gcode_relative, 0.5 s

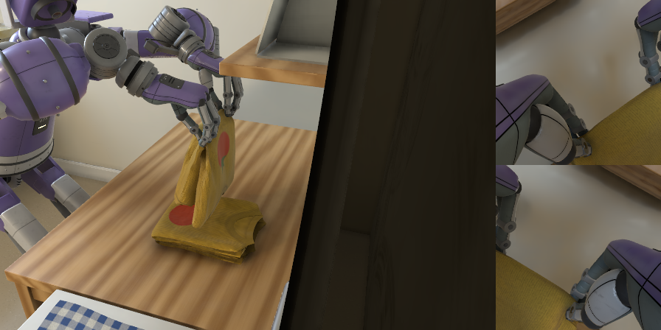R 604 -115 264, 26 20 -94, 92 24 31, 0, tips 16 38 125, 22 53 126, 7 53 126, -13 47 122. L 587 13 264, 30 -13 -95, -95 1 -30, 1, tips 16 -37 125, 22 -54 127, 5 -54 128, -13 -47 121. Base. Camera 942 -735 592, -32 81 -49, 92 39 3

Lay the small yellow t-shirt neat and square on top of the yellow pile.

T1 G91 G1 X37.5 Y-7.1 Z-3.9 A1.4 B-4.4 C1.1 S0.0
T2 G91 G1 X34.7 Y-7.0 Z-5.1 A-0.2 B-4.7 C1.2 S0.0
